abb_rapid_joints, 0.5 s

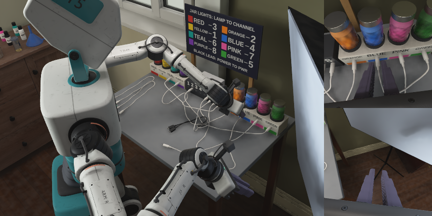R joints 106 88 -110 134 55 -60 -124, 470 -350 952, 65 0 -76, 0 -100 0, 17. L joints 94 2 -123 63 66 -65 -76, 673 96 845, 56 29 -78, 47 -88 1, 17. Torso joints 342. Base. Camera 120 -908 1801, 16 77 -62, 96 -27 -9
T_ROB_R: MoveAbsJ [106.3,88.0,-110.4,133.7,55.3,-60.3,-124.4], vmax, fine, tool0;
T_ROB_R: g_MoveTo 16.7;
T_ROB_L: MoveAbsJ [93.7,1.7,-122.7,63.1,66.4,-65.4,-76.4], vmax, fine, tool0;
T_ROB_L: g_MoveTo 16.7;
Set_torso [342.0];
Set_base [0.0,0.0,0.0];

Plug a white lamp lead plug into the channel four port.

T_ROB_R: MoveAbsJ [106.1,88.0,-110.6,133.7,54.9,-60.0,-124.2], vmax, fine, tool0;
T_ROB_L: MoveAbsJ [96.1,0.1,-114.5,67.0,81.7,-84.9,-50.6], vmax, fine, tool0;
Set_torso [344.1];
Set_base [0.1,0.0,0.0];
